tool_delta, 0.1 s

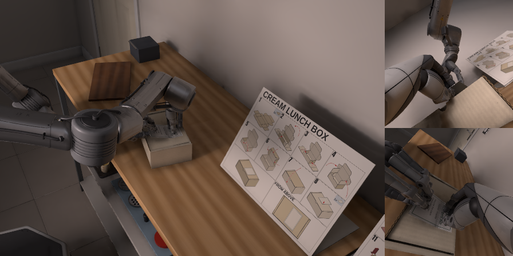R -62 829 1093, 0 100 0, -15 0 99, 9, tips 16 38 134, 25 64 135, 6 63 135, -11 64 132. L -134 818 1067, 87 37 33, -38 92 -6, 8, tips 16 -37 134, 25 -61 136, 7 -61 135, -12 -56 131. Base. Camera 920, 0 60 80, 100 0 0

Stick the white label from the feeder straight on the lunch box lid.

R500499508500500500502t499499500i500501500m500502501 L499499500500500500510t499506500i500494499m500495500r500490500 B500500500
